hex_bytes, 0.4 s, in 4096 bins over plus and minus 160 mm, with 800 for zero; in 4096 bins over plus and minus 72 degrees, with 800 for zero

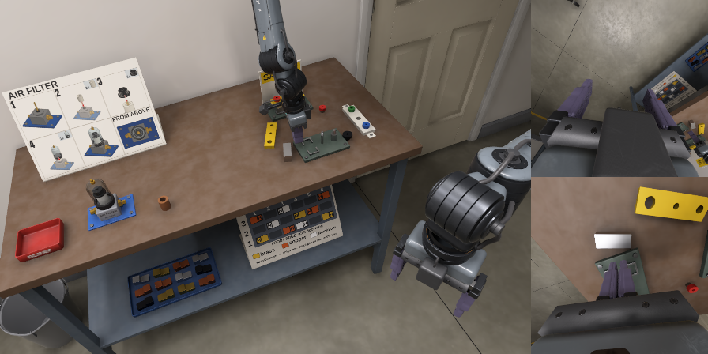R 21 818 927, 6 100 4, -19 -3 98, 6. L 203 600 295, 0 100 0, -77 0 64, 94. Base. Camera 882, -7 73 68, 100 10 0

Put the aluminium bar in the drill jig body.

9BA7E187B838869913341800800800800800800000800800800
